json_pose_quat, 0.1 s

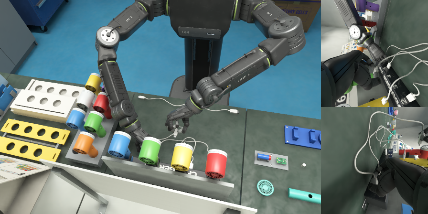R 698 -120 821, 64 0 -77, 1 100 0, 0, tips 15 30 89, 16 44 89, 6 37 62, -8 34 55, -18 33 49. L 639 -5 938, 65 -1 -76, 0 100 -1, 3, tips 15 -28 91, 15 -49 92, 5 -38 52, -9 -36 47, -19 -35 43. Base. Camera 1002 109 1701, -51 -21 -83, -24 97 -10
{"right": {"position": [0.698, -0.120, 0.821], "rotation": [0.343, 0.003, 0.939, 0.001], "gripper": 0.000, "thumb": [0.015, 0.030, 0.089], "index": [0.016, 0.044, 0.089], "middle": [0.006, 0.037, 0.062], "ring": [-0.008, 0.034, 0.055], "little": [-0.018, 0.033, 0.049]}, "left": {"position": [0.639, -0.005, 0.938], "rotation": [0.344, 0.001, 0.939, -0.003], "gripper": 0.003, "thumb": [0.015, -0.028, 0.091], "index": [0.015, -0.049, 0.092], "middle": [0.005, -0.038, 0.052], "ring": [-0.009, -0.036, 0.047], "little": [-0.019, -0.035, 0.043]}, "base": [0.000, 0.000, 0.000]}

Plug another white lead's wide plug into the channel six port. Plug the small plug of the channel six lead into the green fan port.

{"right": {"position": [0.710, -0.122, 0.819], "rotation": [0.344, 0.005, 0.939, 0.000], "gripper": 0.001, "thumb": [0.016, 0.040, 0.084], "index": [0.018, 0.036, 0.085], "middle": [0.006, 0.037, 0.059], "ring": [-0.008, 0.034, 0.053], "little": [-0.018, 0.033, 0.047]}, "left": {"rotation": [0.343, 0.001, 0.939, -0.003], "gripper": 0.000, "thumb": [0.016, -0.040, 0.085], "index": [0.018, -0.036, 0.084], "middle": [0.005, -0.038, 0.053], "ring": [-0.009, -0.037, 0.046]}}
